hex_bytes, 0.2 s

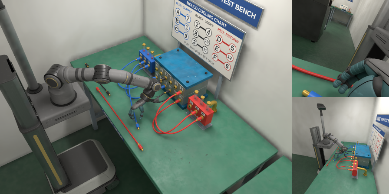R -57 1144 934, -1 91 -42, -96 -13 -25, 27, tips 13 19 105, 19 60 106, 5 59 105. Base. Camera 1190, 0 72 69, 100 0 0

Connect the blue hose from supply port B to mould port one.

8038068948057E5801A78800800800800800800800800800800800800
